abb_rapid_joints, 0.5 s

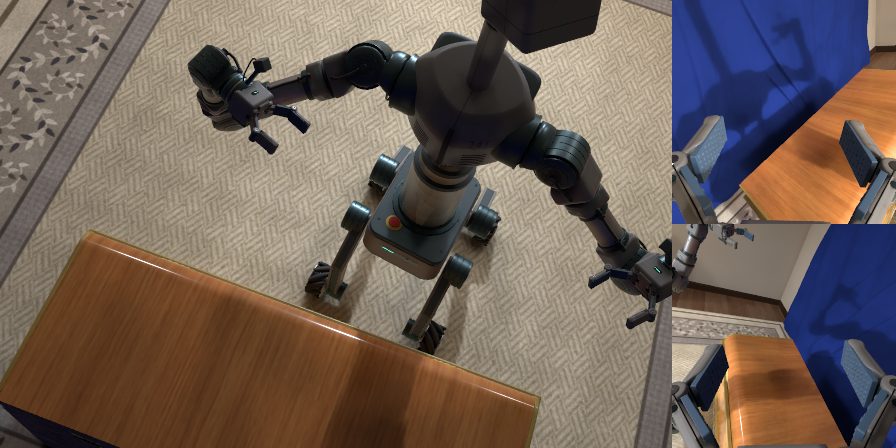R joints 58 46 18 118 -56 83 -38, 411 -251 1106, 22 97 -9, 90 -17 40, 96. L joints 22 48 63 129 -74 82 -28, 387 415 1061, 83 -55 -7, -54 -77 -33, 96. Torso joints 153. Base. Camera 1167 95 2446, -43 -13 -89, -47 88 10
T_ROB_R: MoveAbsJ [58.0,46.1,18.2,117.9,-55.5,83.2,-37.6], vmax, fine, tool0;
T_ROB_R: g_MoveTo 96.0;
T_ROB_L: MoveAbsJ [22.0,48.1,62.8,128.5,-73.7,81.7,-27.5], vmax, fine, tool0;
T_ROB_L: g_MoveTo 96.0;
Set_torso [152.5];
Set_base [0.0,0.0,0.0];

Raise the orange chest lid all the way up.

T_ROB_R: MoveAbsJ [57.7,52.7,9.0,118.2,-62.3,83.6,-29.6], vmax, fine, tool0;
Set_base [0.0,-0.1,0.0];
